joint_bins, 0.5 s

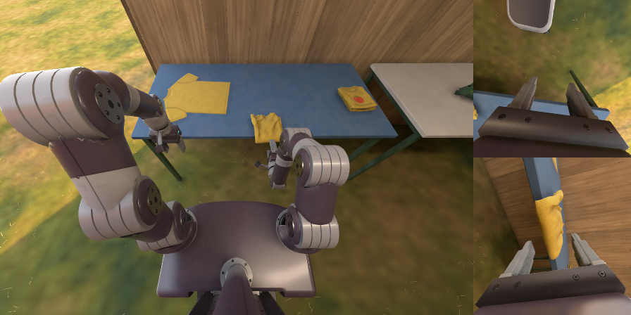R joints 0 44 68 81 0 -94 90, 494 -189 24, 98 0 -18, 18 0 98, 74. L joints 12 4 20 114 0 42 -13, 367 256 201, 0 0 -100, 0 100 0, 60. Torso joints 691. Base. Head 0 60. Camera 9 0 750, 50 0 -87, 0 -100 0

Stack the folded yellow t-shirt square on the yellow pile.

127 132 123 122 131 135 129 200 128 128 128 128 128 128 128 162 128 128 128 128 128 128
